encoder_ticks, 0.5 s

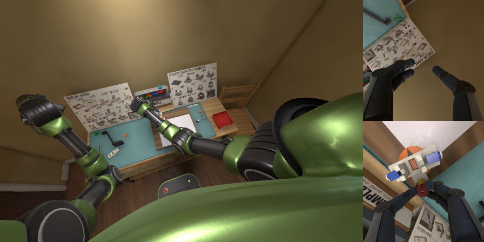R joints -31 32 64 -37 -80 -111, 635 31 115, 0 1 -100, -80 60 0, 14, tips 0 -20 144, 12 9 145, -12 13 146. L joints 18 20 123 -24 -68 -142, 634 444 422, 63 21 -75, 40 74 54, 36, tips 0 27 145, 12 -26 146, -12 -26 146. Torso joints 761. Base. Camera 98 -20 890, 47 -17 -87, -33 -94 0
1701,2410,2773,1629,1139,790,14,0,-20,144,12,9,145,-12,13,146,2252,2273,3446,1775,1269,431,36,0,27,145,12,-26,146,-12,-26,146,761,0,0,2048

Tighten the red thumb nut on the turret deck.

1697,2422,2754,1613,1102,848,0,0,1,134,12,-5,138,-12,-6,137,2252,2273,3447,1775,1269,431,36,0,26,145,12,-26,146,-12,-26,146,761,0,0,2048
